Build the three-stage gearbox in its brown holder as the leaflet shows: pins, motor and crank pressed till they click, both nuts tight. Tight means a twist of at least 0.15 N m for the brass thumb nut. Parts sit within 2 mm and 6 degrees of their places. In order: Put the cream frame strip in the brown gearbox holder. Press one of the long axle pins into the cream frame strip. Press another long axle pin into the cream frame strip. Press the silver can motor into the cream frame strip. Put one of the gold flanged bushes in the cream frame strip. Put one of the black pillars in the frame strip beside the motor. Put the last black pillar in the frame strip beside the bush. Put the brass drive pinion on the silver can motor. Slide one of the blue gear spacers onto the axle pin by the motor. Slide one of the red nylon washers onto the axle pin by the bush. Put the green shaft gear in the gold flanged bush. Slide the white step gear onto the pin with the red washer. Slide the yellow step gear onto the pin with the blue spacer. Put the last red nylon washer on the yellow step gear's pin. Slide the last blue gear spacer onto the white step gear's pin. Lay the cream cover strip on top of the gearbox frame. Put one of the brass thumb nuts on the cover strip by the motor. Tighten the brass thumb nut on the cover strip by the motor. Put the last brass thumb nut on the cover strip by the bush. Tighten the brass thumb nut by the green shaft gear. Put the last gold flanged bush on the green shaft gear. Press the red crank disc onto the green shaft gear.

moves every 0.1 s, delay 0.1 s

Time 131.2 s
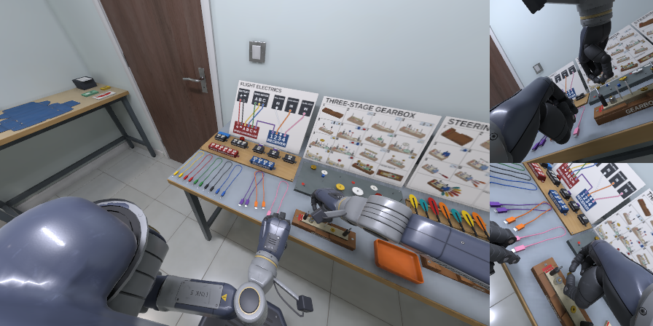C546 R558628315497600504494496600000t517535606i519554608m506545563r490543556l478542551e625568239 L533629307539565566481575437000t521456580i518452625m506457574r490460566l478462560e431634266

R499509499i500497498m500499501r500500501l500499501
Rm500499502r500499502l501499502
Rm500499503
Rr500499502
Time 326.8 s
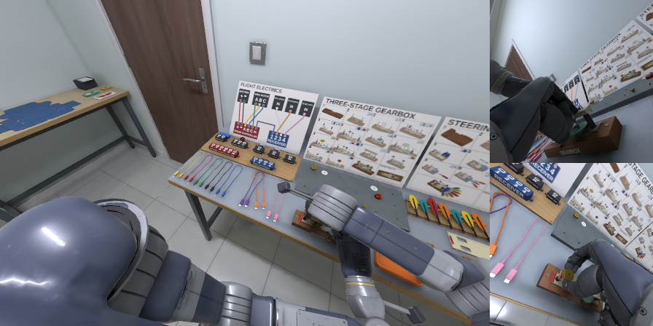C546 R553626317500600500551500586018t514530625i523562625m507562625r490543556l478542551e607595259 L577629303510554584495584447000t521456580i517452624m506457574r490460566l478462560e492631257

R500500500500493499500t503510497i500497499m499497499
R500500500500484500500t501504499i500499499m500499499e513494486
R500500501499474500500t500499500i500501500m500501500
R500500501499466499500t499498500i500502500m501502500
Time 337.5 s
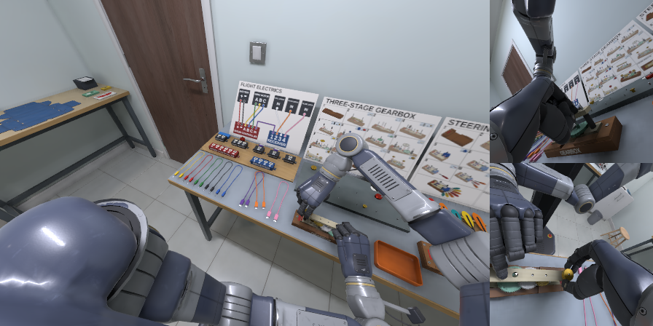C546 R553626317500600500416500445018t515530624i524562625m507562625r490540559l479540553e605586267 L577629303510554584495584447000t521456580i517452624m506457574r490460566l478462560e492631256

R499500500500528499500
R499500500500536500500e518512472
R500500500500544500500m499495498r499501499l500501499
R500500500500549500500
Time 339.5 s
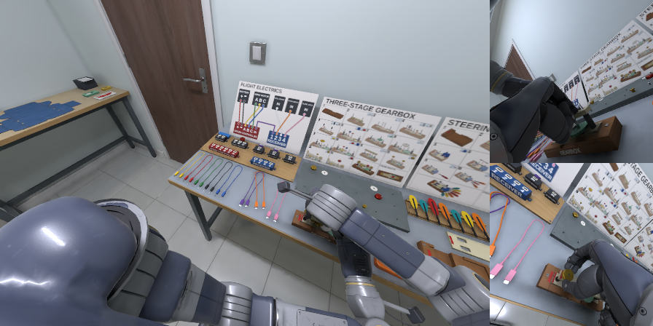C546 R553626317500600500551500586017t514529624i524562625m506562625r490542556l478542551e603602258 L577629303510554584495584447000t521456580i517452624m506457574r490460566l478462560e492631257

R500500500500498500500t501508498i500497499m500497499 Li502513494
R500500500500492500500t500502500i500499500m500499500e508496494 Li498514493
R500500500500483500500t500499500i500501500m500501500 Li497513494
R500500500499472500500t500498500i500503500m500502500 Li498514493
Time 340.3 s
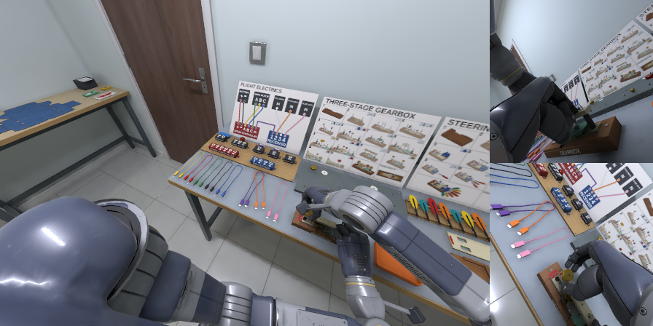C546 R553627317501600499478501597028t514524625i524567625m506567625r490542556l478542551e615598243 L577629303510554584495584447000t521456580i517453624m506457574r490460566l478462560e492631257

R499499500501452501500m500502500r500499504l500498505
R499499500500452501500r500497505l500499504 Li502511494
R499499501500452501500i500501500r500499506l500499503 Li502511495
R499500500500454501500l500500502
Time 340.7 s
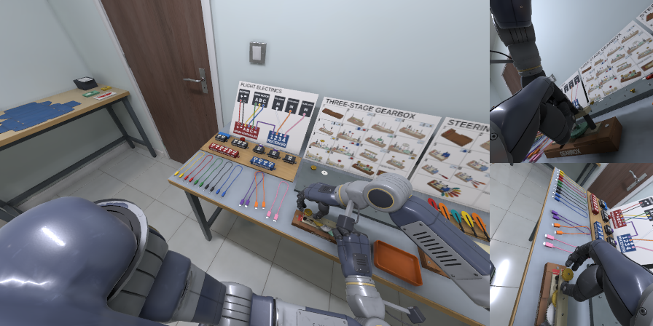C546 R553626317501600500419501559030t514524625i524569625m506569625r490540562l478540555e617593243 L577629303510554584495584447000t521456580i518454624m506457574r490460566l478462560e492631257

R498500500500458501500r500501503
R498499500500466501500r500500502l501500502e492493523 Li501512494
R499500500500474500500
R500500499500484500500l501500502 Li501511495
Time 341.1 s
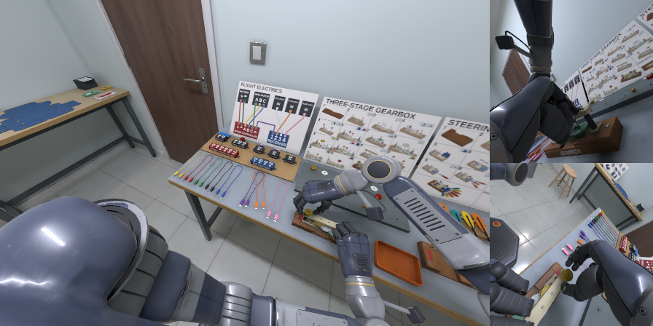C546 R553626317500600500401500510030t515524625i524569625m506569625r490540565l479540557e614590252 L577629303510554584495584447000t521456580i517453624m506457574r490460566l478462560e492631257

Rr500500501
R499500500 Li503514494
Rl500499501 Li503513494
Rt500502500 Li502512495
Rt500506500i500496500m500496500
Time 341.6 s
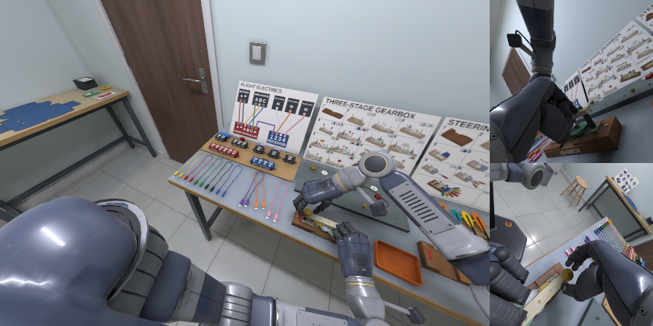C546 R553626317500600500400500505030t515524625i524569625m506569625r490540566l479539559e613590253 L577629303510554584495584447000t521456580i517453624m506457574r490460566l478462560e492631257

hold
Rt500505500i500496500m501496500
Rt501500500i500496500m501496500
Ri500496500m500496500
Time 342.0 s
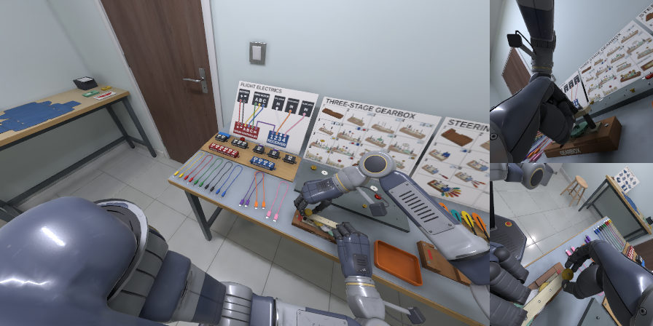C546 R553626317500600500400500505021t515529625i524565625m507564625r490540566l479539559e613590253 L577629303510554584495584447000t521456580i517452624m506457574r490460566l478462560e492631257

Ri500498500m500496500
Rt500506499m500499500
Rt501514496i499496498m500497498r500500498l500501498 Li502511495
Rt502521494i498492498m499494497r500500497l501500497
Rt502515495i499494498m499494497l501501497
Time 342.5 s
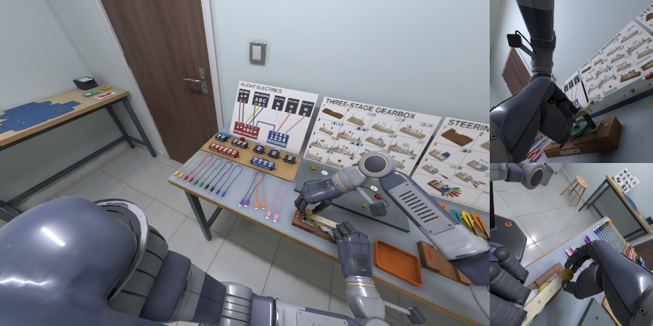C546 R553626317500600500400500505018t515530624i524563625m506563625r490540565l479539558e613590253 L577629303510554584495584447000t521456580i517452624m506457574r490460566l478462560e492631257

Rt502514496i499493498r500500497l501501497 Li502512495
Rr500500497 Li502511495
Rl500500498
Rr500500497l500500498 Li502513494
Li502511495
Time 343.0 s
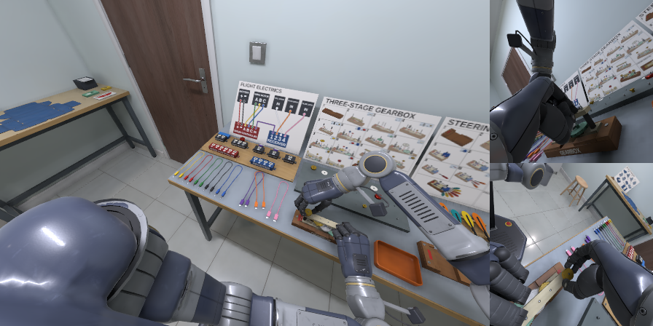C546 R553627317500600500400500505017t515531624i524563625m506562625r490540561l479540554e613590253 L577629303510554584495584447000t521456580i518452625m506457574r490460566l478462560e492631257

R499499500500505499500r500501497l500501498
R499499500500513499500t502516495i498493498m500494498r500501497l500501498 Li499513494
R499500500500522500500t502517495i498492498 Li502514494
R499500499500531500500r500501498e510504477
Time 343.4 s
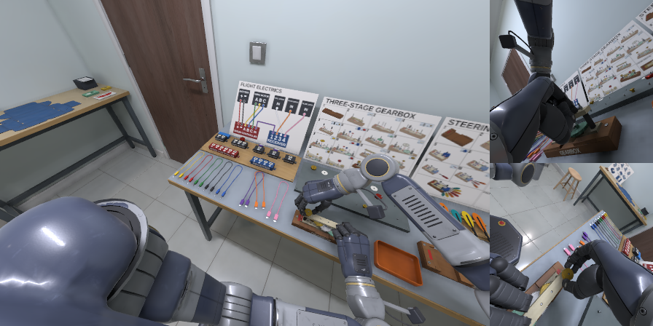C546 R553627317500600500403500523017t514531624i524563625m506562625r490541557l479541552e615592249 L577629303510554584495584447000t521456580i517452624m506457574r490460566l478462560e492631257

R499499499500539500500l500501499 Li503515494
R499500500500545500500t502513496i499493498m500495498r499501499e506507477
R499500500500548500500t503515495i499492497m500493497r499501499 Li503513494
R498500500500547500500t504517495i498491497m500493497 Li502511495
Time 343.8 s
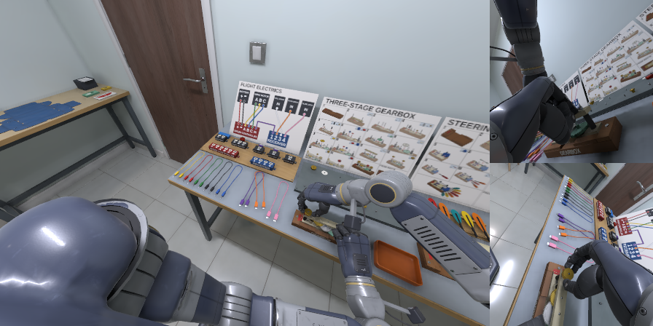C546 R553627317500600499430501571017t513531624i524563625m506562625r490542556l478542551e618593242 L577629303510554584495584447000t521456580i517454624m506457574r490460566l478462560e492631257

R498500500500547500500t505519494i498490497m500492497 Li502511495
R498499500500549499500r500501500 Li502511495
R498499500500550499500t506519494
R499499500500546500500t507519494 Li500512494
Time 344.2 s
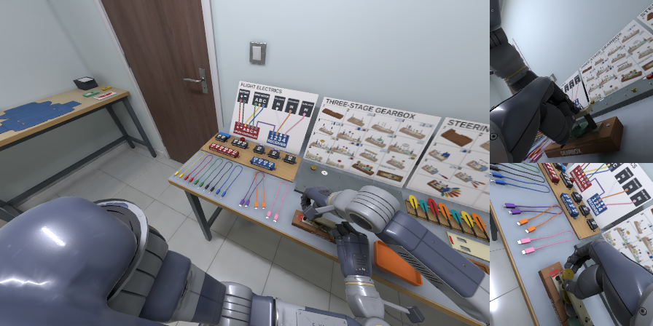C546 R553627317500600499503501600016t511531624i524562625m506562625r490543556l478542551e614597246 L577629303510554584495584447000t521456580i520454624m506457574r490460566l478462560e492631257

R499499500500540500500 Li500511495
R499499500500531499500 Li501511495
R498499501500522499500t509519494e485500522 Li502511495
R499499501499512499500
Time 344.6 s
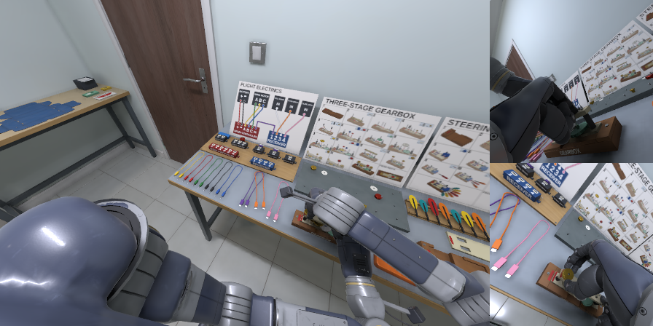C546 R553627317499600501548500588016t510531624i524562625m506562625r490543556l478542551e606600257 L577629303510554584495584447000t521456580i517452624m506457574r490460566l478462560e492631257

R499499500499505499500
Rt511519494 Li503513494
hold
R499499501499499500500t508515496i498493498m500494498 Li503514494
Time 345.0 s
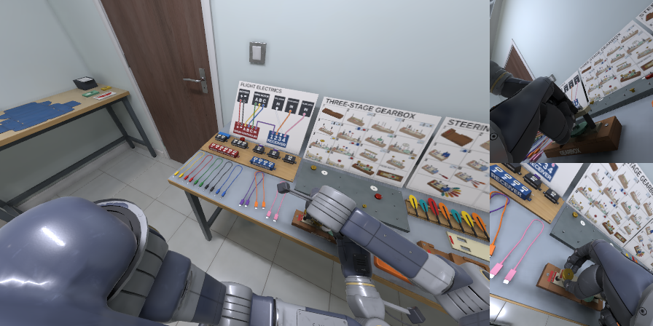C546 R553626316500600500551500586016t512531624i524562625m506562625r490543556l478542551e605599258 L577629303510554584495584447000t521456580i517452624m506457574r490460566l478462560e492631257

R499499501499494500500t502505499i499497499m500498499 Li503513494
R499499501499488500500t499500500i500501500m500501500
R499499501500481499500t499498500i500502500m500502500 Li503514494
R498500501500475499500t500498500i500504500m500504500e517495480
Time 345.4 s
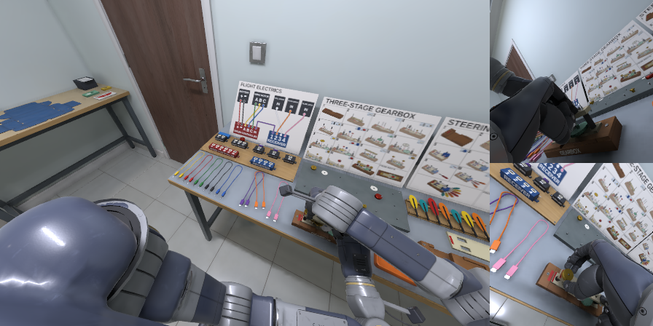C546 R553626317500600500536500593020t511528624i524563625m506563625r490543556l478542551e608599254 L577629303510554584495584447000t521456580i517452624m506457574r490460566l478462560e492631257

R499500500499469500500t500497499i500505500m500505500 Li503514494
R500500500499465500500t502496499m500505500r500498503l500498503 Li503513494
R500500500500466500500t503497500i500503500r500497504l500499503
R499500500500471501500r500498506l501498506e512494481
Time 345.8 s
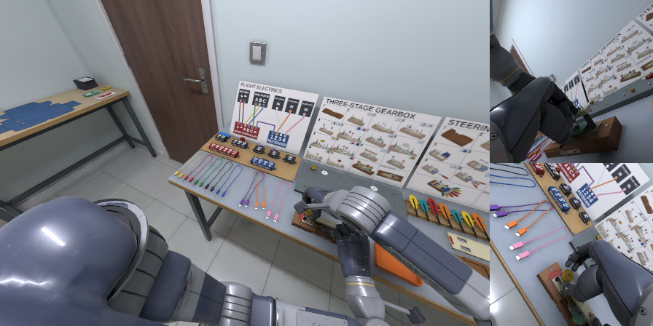C546 R553626317501600500488501599029t512524624i524568625m506568625r490541558l478541553e615597244 L577629303510554584495584447000t521456580i517453624m506457574r490460566l478462560e492631257

R499499500500478501500t502500500l501499503
R499499500500485500500t502500500m500501500r500500502l500500502 Li503514494
R499500500500492500500r500500502l500500502
R499500500r500500502
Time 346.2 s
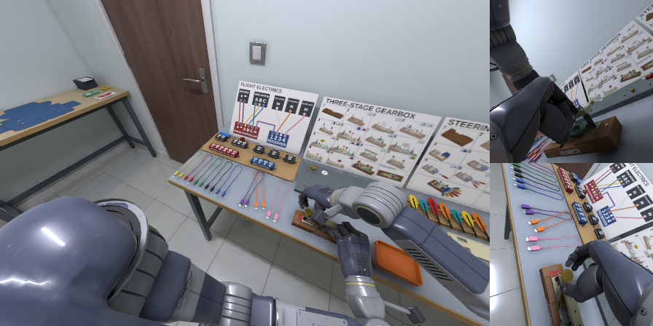C546 R553626317501600500464500593030t515524624i524569625m506569625r490540562l478540556e617595241 L577629303510554584495584447000t521456580i517453624m506457574r490460566l478462560e492631257

Li503513494
Rr500500502l500500501
Rt500503500i500496500m500496500r500500502l501499502 Li503512494
R499500499t500504500 Li503513494
Ri500496500m500496500
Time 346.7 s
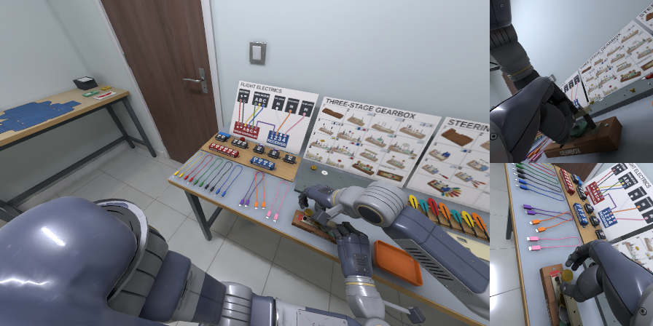C546 R553626317500600500464500593026t515526624i524566625m506567625r490540566l479539559e617595241 L577629303510554584495584447000t521456580i517453624m506457574r490460566l478462560e492631257

R499500499t500503500i500495500m500496500 Li502511495
R499500499t500503500m500496500 Li502512495
Rt500503500i500495500m500496500
Rt500499500i499500500m500495500
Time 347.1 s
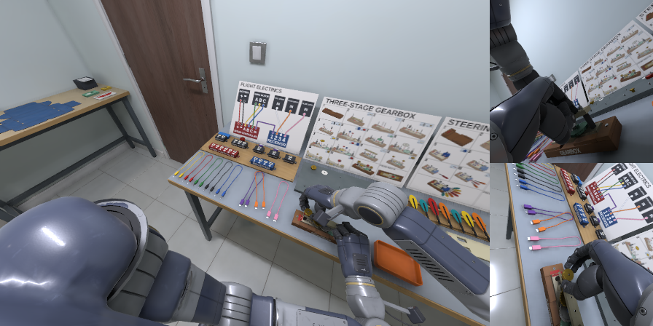C546 R553626317500600500464500593020t515528624i524563626m506562626r490540566l479539560e617595241 L577629303510554584495584447000t521456580i517452625m506457574r490460566l478462560e492631257

Rt501508498i499495498m500497498r500500499l500500499 Li503513494
Rt502518495i498491497m500493497r500500497l500500498 Li503514494
Rt503526491i498487495m499490494l501500497
Rt502520493i499490497m499491496r500500497 Li503513494
R499500500t502520493i498489496m499490496r500500497l501501497
hold
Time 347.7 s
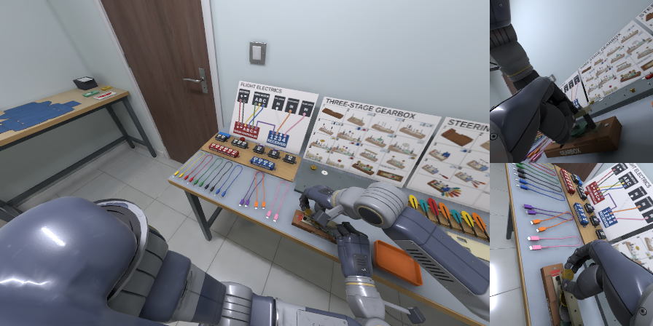C546 R553626317500600500464500593016t515530624i524562625m506562625r490540562l479539556e617595241 L577629303510554584495584447000t521456580i517452624m506457574r490460566l478462560e492631257

Rr500500497l500500498 Li503514494
R499500500500501500500r500500497l500500498
R499500500500508500500 Li503515493
R499500500500517500500r500501497l500501498 Li503513494
R499500500500527500500t504522492i499488496m500489495l500501498
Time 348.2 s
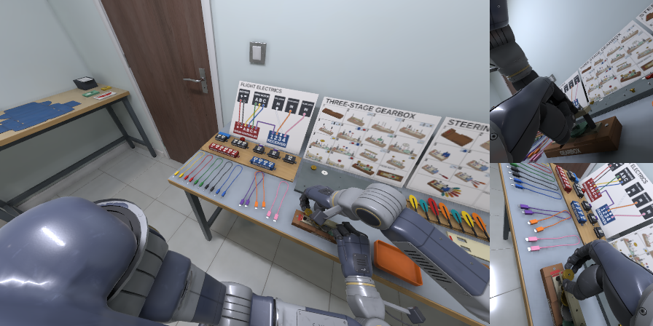C546 R553626317500600500476500597017t513530624i523561625m506562625r490540558l479540553e616596242 L577629303510554584495584447000t521456580i517453624m506457574r490460566l478462560e492631257

R499500500500535499500t505524492m500488495e489503522
R499500500500538499500t507524492i498488496r500501499l500501499
R499500500500537500500t509523492l500501499
R498499500500531500500
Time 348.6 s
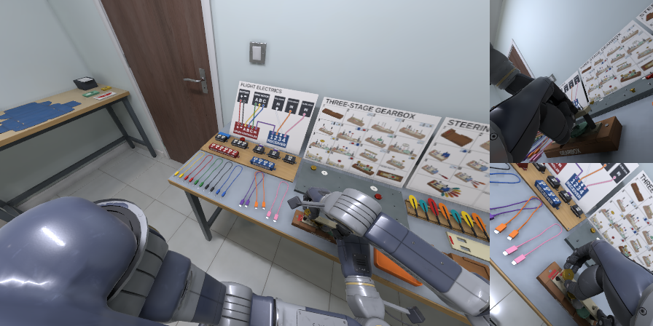C546 R553627317499600500528500596015t510531623i525560625m506562625r490542557l478541551e610599252 L577629303510554584495584447000t521456580i517453624m506457574r490460566l478462560e492631257

R499499500500523499500t511523491r499501499e485500522
R499500500500512499500
R499500500500504500500
hold
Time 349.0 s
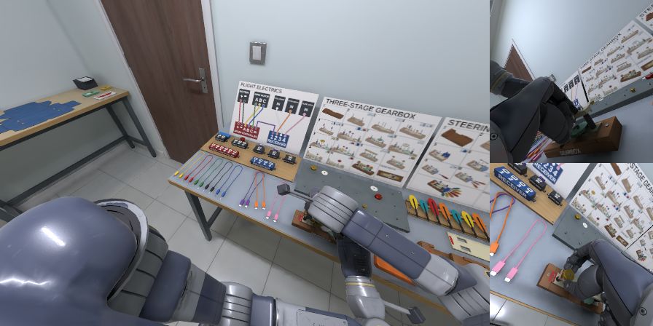C546 R553627317500600500548500588015t510531623i524560625m506562625r490542556l478542551e606599258 L577629303510554584495584447000t521456580i517453624m506457574r490460566l478462560e492631257

Rt512524492m499487494r500501500
R499500500499499500500t509518495i498492498m500490496
R500500500499493500500t503506499i499497499m500496499r500500499
R500500499500484500500t499500500i500501500m500501500r500499500
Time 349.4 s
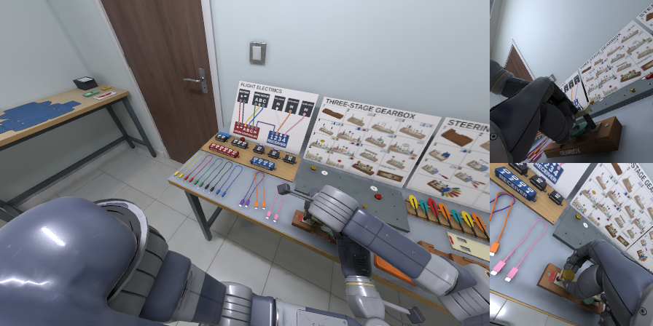C546 R553627317500600499544501590016t512530624i524560625m506562625r490543556l478542551e607599257 L577629303510554584495584447000t521456580i517453624m506457574r490460566l478462560e492631257

R499500499500473500500t499499499i500502500m500503500e518495477
R499500499500465500500t499498499i500503500m500504500
R500500500500462500500t499496500i500504500m500504500
R499499500500463500500t501495500i500506500m500504500r500500503l500499504
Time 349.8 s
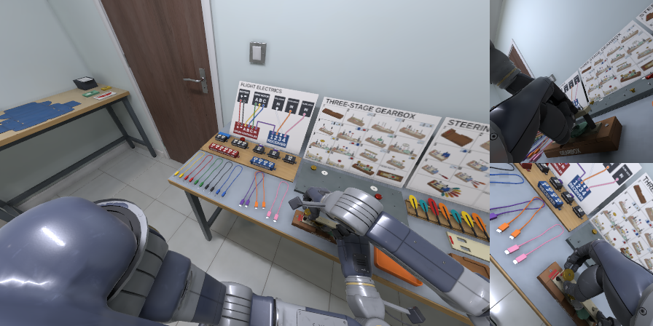C546 R553627317500600499498501600023t511527623i525564625m506566625r490542556l478542551e614597246 L577629303510554584495584447000t521456580i517453624m506457574r490460566l478462560e492631257

R499499500501469500500t503497501i499506500m500503500r500499503l500499503e512492482
R499499500501477501500i499504500r500499507l501498506
R500500500500488501500i499501500l500500503
R499499500t501500500l500500503
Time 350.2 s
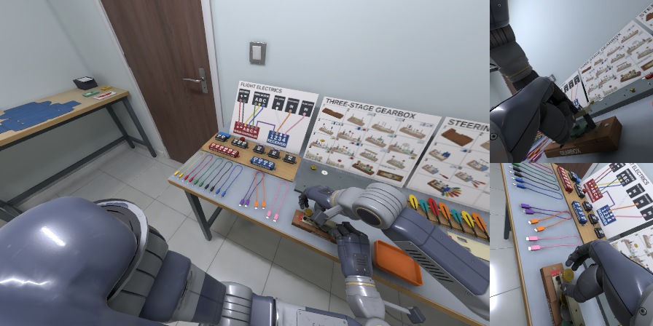C546 R553626317500600500464500593030t514524624i524570625m506569625r490541562l478540556e618594241 L577629303510554584495584447000t521456580i517453624m506457574r490460566l478462560e492631257

Rt501500500r500499503l500500502
R499500500500500500500r500500502
R499500500r500500502
Rt501503500i500497500m500496500l501499502
Rt500504500i500496500m500495500r500500501
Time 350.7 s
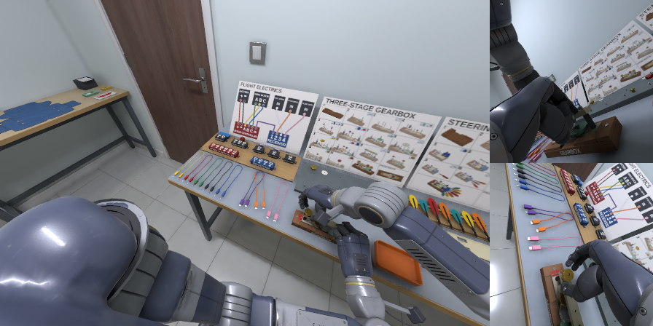C546 R553626317500600500464500593029t515524624i523569625m506569625r490540565l478539559e618594241 L577629303510554584495584447000t521456580i517453624m506457574r490460566l478462560e492631257

Ri500496500m500495500
Rt500504500i500496500m500495500
Ri500496500m500495500
Rt500499500i500496500m500495500
Ri500495500m500500499
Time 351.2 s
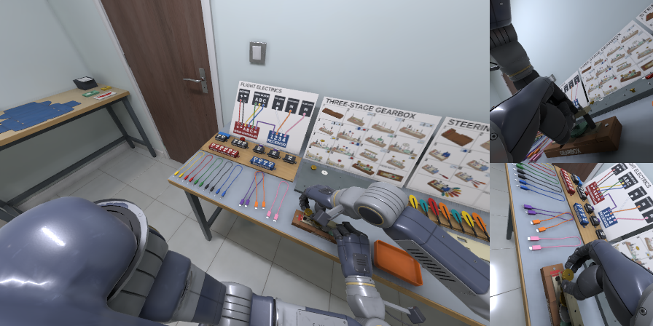C546 R553626317500600500464500593020t515527624i524562626m506562626r490540566l479539560e618594241 L577629303510554584495584447000t521456580i517453624m506457574r490460566l478462560e492631257

Rt501510498i499496499m500495498r500500499l500501499
Rt502521494i499492497m500490495r500500497l501500497
Rt502525492i498490496m500488495
Rt502519494i499491497m500491496r500500497l501500497
Rt501519494i498490497m499489496r500500497l501500497
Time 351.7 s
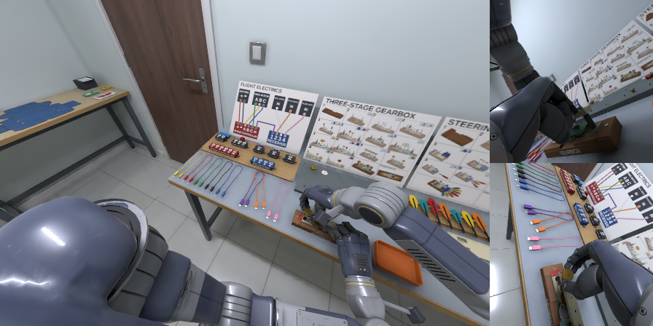C546 R553626317500600500464500593017t515530624i524562625m507561625r490540563l479539557e618594241 L577629303510554584495584447000t521456580i517453624m506457574r490460566l478462560e492631257

hold
Rr500500497l500500498
Rm500490496r500500497l500500498
R499500500500501500500
R499500500500508500500r500501497l500501498
